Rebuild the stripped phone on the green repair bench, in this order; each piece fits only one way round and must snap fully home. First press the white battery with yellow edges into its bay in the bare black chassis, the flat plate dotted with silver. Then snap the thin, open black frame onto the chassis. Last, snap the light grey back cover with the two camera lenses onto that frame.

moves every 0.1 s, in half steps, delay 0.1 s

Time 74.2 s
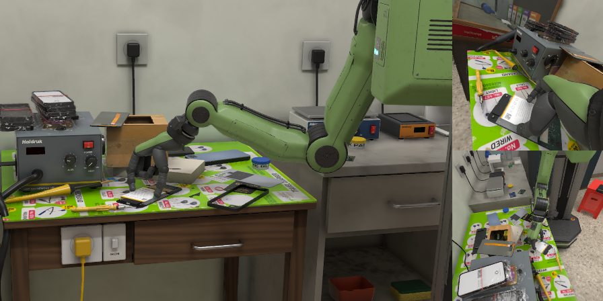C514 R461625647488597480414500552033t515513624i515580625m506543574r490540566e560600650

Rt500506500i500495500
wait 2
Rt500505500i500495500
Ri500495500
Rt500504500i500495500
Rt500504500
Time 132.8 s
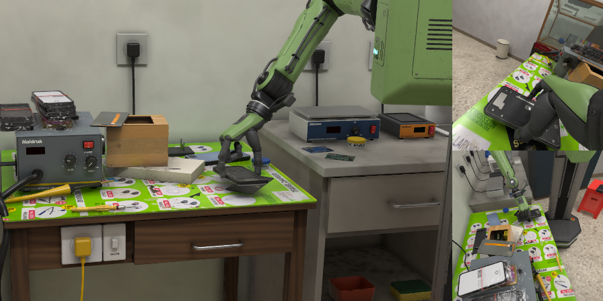C514 R514619667506597476406497466048t515503624i515589625m506544563r489542556e572520719

R513496486505532507500
R514496488503532507500
R516498493503532507500
R517498495503530505500
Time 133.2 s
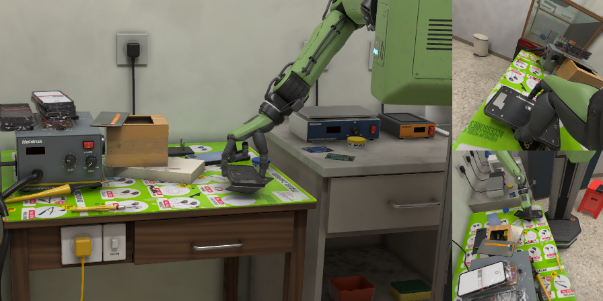C514 R516619664497598479401494486048t515503624i515589625m506544563r489542556e583529719

R515496496501530504500
R511496498501532506500
R504496499501532506500
R500496498501532506500
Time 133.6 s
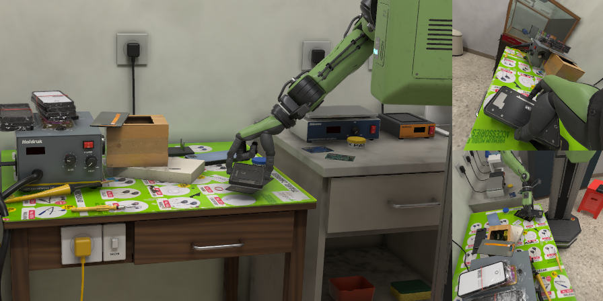C514 R519618663488598482401490510048t515503624i515589625m506544563r489542556e598543716

R492498497501532506500
R483498495501532504500
R468498495499530504500
R453500492497528504500
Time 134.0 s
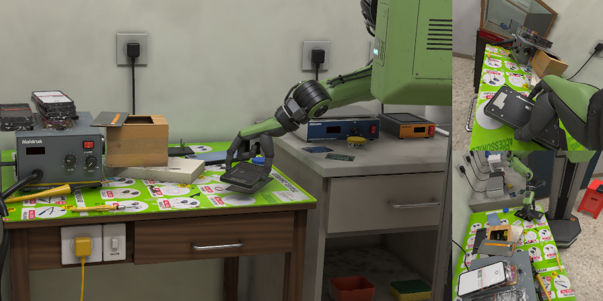C514 R517618663480597487408485536048t515503624i515589625m506544563r489542556e611566703

R435500489496526501500
R421498486494524499500
R413496485492518497500
R411494485492514499500
